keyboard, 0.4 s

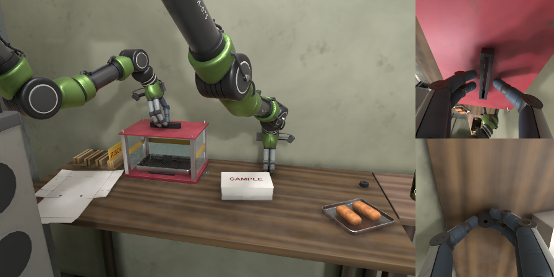R 210 467 1018, -1 100 0, -14 0 -99, 17, tips 0 -18 144, 12 16 146, -12 16 147. L -160 298 1057, 28 95 -14, 26 6 96, 28, tips 0 23 145, 12 -22 147, -12 -22 147. Base. Camera 488, -1 33 94, 100 2 0

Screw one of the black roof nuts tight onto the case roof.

R> a25 r63 s1 q5 x15 L> a31 r40 s4 k1 q6 x9 thumb 0 -4 1 index 0 6 0 middle 0 4 0
